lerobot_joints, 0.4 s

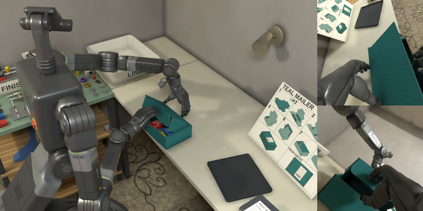R joints -4 18 -45 119 111 32 -109, 403 -5 860, 79 23 -57, 53 21 82, 51, tips 15 15 124, 21 79 125, 5 82 125, -13 79 122, -27 81 109. L joints 72 9 -72 61 69 -78 -12, 545 14 844, -19 33 -93, -46 80 38, 95, tips 13 9 124, 21 -100 125, 4 -101 125, -12 -102 122, -28 -101 104. Torso joints 286. Base. Camera -191 -1135 1894, 39 69 -60, 86 -51 -2
{"right_j1.pos": -4.3, "right_j2.pos": 18.2, "right_j3.pos": -45.2, "right_j4.pos": 118.6, "right_j5.pos": 110.5, "right_j6.pos": 31.6, "right_j7.pos": -108.7, "right_grip.pos": 53, "right_thumb_x.pos": 14.7, "right_thumb_y.pos": 14.7, "right_thumb_z.pos": 124.0, "right_index_x.pos": 21.2, "right_index_y.pos": 78.5, "right_index_z.pos": 125.5, "right_middle_x.pos": 4.5, "right_middle_y.pos": 82.5, "right_middle_z.pos": 125.1, "right_ring_x.pos": -12.8, "right_ring_y.pos": 79.3, "right_ring_z.pos": 121.9, "right_little_x.pos": -27.2, "right_little_y.pos": 81.1, "right_little_z.pos": 108.8, "left_j1.pos": 72.5, "left_j2.pos": 9.1, "left_j3.pos": -72.0, "left_j4.pos": 61.2, "left_j5.pos": 68.6, "left_j6.pos": -78.0, "left_j7.pos": -11.9, "left_grip.pos": 99, "left_thumb_x.pos": 13.2, "left_thumb_y.pos": 9.0, "left_thumb_z.pos": 123.9, "left_index_x.pos": 20.9, "left_index_y.pos": -100.4, "left_index_z.pos": 125.2, "left_middle_x.pos": 4.0, "left_middle_y.pos": -101.4, "left_middle_z.pos": 125.0, "left_ring_x.pos": -12.4, "left_ring_y.pos": -101.9, "left_ring_z.pos": 121.9, "left_little_x.pos": -27.9, "left_little_y.pos": -100.8, "left_little_z.pos": 104.2, "t1.pos": 285.8, "forward.pos": 0.0, "left.pos": 0.0, "turn_left.pos": 0.0}

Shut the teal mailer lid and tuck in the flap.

{"right_j1.pos": -3.4, "right_j2.pos": 18.8, "right_j3.pos": -45.5, "right_j4.pos": 120.6, "right_j5.pos": 120.6, "right_j6.pos": 34.2, "right_j7.pos": -116.3, "right_grip.pos": 52, "right_thumb_x.pos": 14.5, "right_thumb_y.pos": 14.6, "right_thumb_z.pos": 124.4, "right_index_x.pos": 21.2, "right_index_y.pos": 78.6, "right_index_z.pos": 125.7, "right_middle_x.pos": 3.5, "right_middle_y.pos": 80.5, "right_middle_z.pos": 126.1, "right_ring_x.pos": -12.9, "right_ring_y.pos": 79.1, "right_ring_z.pos": 122.0, "right_little_x.pos": -26.9, "right_little_y.pos": 80.7, "right_little_z.pos": 109.7, "left_j1.pos": 71.5, "left_j2.pos": 10.5, "left_j3.pos": -71.6, "left_j4.pos": 63.1, "left_j5.pos": 68.3, "left_j6.pos": -76.6, "left_j7.pos": -11.7, "left_grip.pos": 97, "left_thumb_x.pos": 18.2, "left_thumb_y.pos": 7.0, "left_thumb_z.pos": 124.5, "left_index_x.pos": 20.8, "left_index_y.pos": -100.8, "left_index_z.pos": 125.1, "left_middle_x.pos": 4.0, "left_middle_y.pos": -101.2, "left_middle_z.pos": 124.9, "left_ring_x.pos": -12.3, "left_ring_y.pos": -101.0, "left_ring_z.pos": 121.7, "left_little_x.pos": -28.0, "left_little_y.pos": -100.8, "left_little_z.pos": 104.7, "t1.pos": 285.8, "forward.pos": 0.1, "left.pos": 0.1, "turn_left.pos": 0.0}
